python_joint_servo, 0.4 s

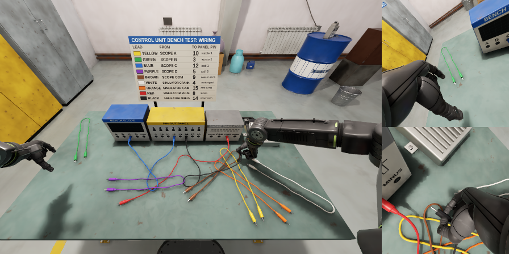R joints 93 51 -122 100 82 -60 144, 495 -237 42, 6 58 -81, 0 -82 -58, 0, tips 14 29 89, 16 47 92, 6 37 53, -8 36 47, -18 35 43. L joints 102 110 -105 125 58 -62 53, 379 490 187, 3 -5 -100, -86 -50 0, 49, tips 13 3 105, 13 -81 105, 5 -37 62, -8 -33 56, -18 -33 50. Torso joints 733. Base. Head 0 46. Camera 133 0 604, 69 0 -72, 0 -100 0
right.servo_j([1.618, 0.886, -2.126, 1.745, 1.438, -1.047, 2.510])
right.gripper.move(0.000)
right.move_thumb(0.014, 0.029, 0.089)
right.move_index(0.016, 0.047, 0.092)
right.move_middle(0.006, 0.037, 0.053)
right.move_ring(-0.008, 0.036, 0.047)
right.move_little(-0.018, 0.035, 0.043)
left.servo_j([1.781, 1.927, -1.830, 2.178, 1.010, -1.087, 0.928])
left.gripper.move(0.049)
left.move_thumb(0.013, 0.003, 0.105)
left.move_index(0.013, -0.081, 0.105)
left.move_middle(0.005, -0.037, 0.062)
left.move_ring(-0.008, -0.033, 0.056)
left.move_little(-0.018, -0.033, 0.050)
torso.move(0.733)
base.move(0.000, 0.000, 0.000)
head.move(-0.001, 0.802)

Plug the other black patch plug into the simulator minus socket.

right.servo_j([1.590, 0.853, -2.109, 1.676, 1.451, -1.037, 2.479])
right.move_thumb(0.017, 0.048, 0.079)
right.move_index(0.021, 0.026, 0.073)
right.move_ring(-0.009, 0.035, 0.047)
left.servo_j([1.788, 1.929, -1.836, 2.179, 1.009, -1.088, 0.926])
left.move_middle(0.004, -0.036, 0.063)
left.move_little(-0.017, -0.033, 0.050)
